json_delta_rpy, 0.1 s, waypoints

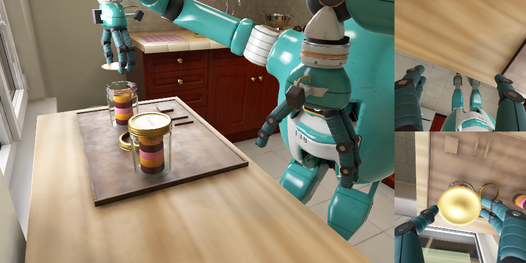R 473 -433 186, 0 0 -100, 10 99 0, 77, tips 0 -49 145, 12 45 147, -12 44 147. L 463 91 130, 0 0 -100, 0 -100 0, 126, tips 0 75 145, 12 -74 147, -12 -74 147. Base. Camera 857 243 363, -64 -63 -45, -71 71 2

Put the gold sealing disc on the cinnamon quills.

{"right": {"position": {"x": 16.4, "y": -1.0, "z": -13.0}, "rotation": {"roll": -0.2, "pitch": -0.3, "yaw": 0.1}, "grip": 0.58, "thumb": {"thumb_x": 0.0, "thumb_y": 0.3, "thumb_z": -0.1}, "index": {"index_x": 0.0, "index_y": -1.3, "index_z": 0.1}, "middle": {"middle_x": 0.0, "middle_y": -1.9, "middle_z": 0.0}}, "left": {"position": {"x": -0.2, "y": 0.0, "z": -0.3}, "rotation": {"roll": 0.0, "pitch": 0.1, "yaw": 0.0}}, "base": {"forward": -0.4, "left": -0.2, "turn_left": 0.0}}
